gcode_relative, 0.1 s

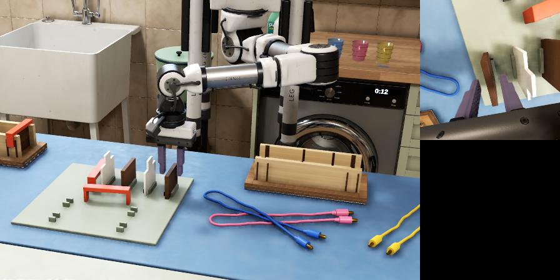R 664 -145 71, 0 0 -100, -13 -99 0, 32. Base. Camera 1984 64 721, -92 -8 -39, -10 99 2

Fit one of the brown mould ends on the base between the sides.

G91 G1 X0.0 Y0.3 Z-3.7 A0.0 B0.0 C0.0 S0.0
